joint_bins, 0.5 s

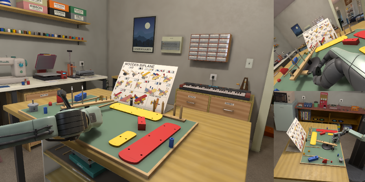R joints 91 -15 112 66 -72 -1, 318 -330 51, 86 26 -43, 29 -96 0, 18, tips 20 31 148, 20 82 150, 8 54 76, -13 51 68. Torso joints 665. Base. Camera -401 -254 332, 89 -41 -22, -41 -91 5

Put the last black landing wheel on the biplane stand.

120 126 129 126 135 132 7 128 128 128 128 128 128 128 128 128 128 128 128 128 128 128 128
